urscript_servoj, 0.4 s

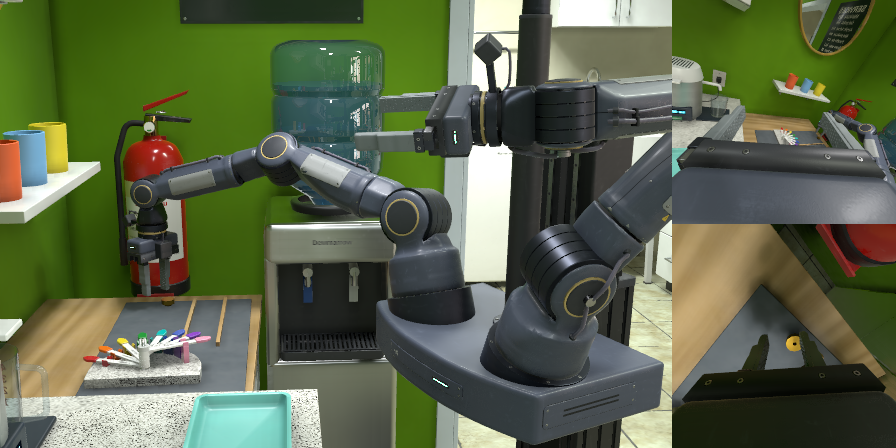R joints 58 58 32 38 -43 75 -154, 455 -674 52, 0 0 -100, -89 -46 0, 44. L joints -13 -31 -13 124 60 43 107, 356 158 500, 69 -72 -7, -68 -68 29, 110. Torso joints 501. Base. Camera 834 986 600, -44 -87 -24, -89 45 0
servoj([1.0139, 1.0189, 0.5537, 0.6694, -0.7466, 1.3141, -2.6838]) # right
rq_move(154) # right
servoj([-0.2315, -0.5469, -0.2324, 2.1682, 1.0474, 0.7449, 1.8733]) # left
rq_move(0) # left
set_torso([0.501])
set_base([0.000, 0.000, 0.0000])

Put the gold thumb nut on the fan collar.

servoj([1.0814, 0.9352, 0.5573, 0.8537, -0.7324, 1.2365, -2.6456]) # right
servoj([-0.2315, -0.5458, -0.2324, 2.1679, 1.0475, 0.7443, 1.8732]) # left
set_base([0.000, 0.000, 0.0004])
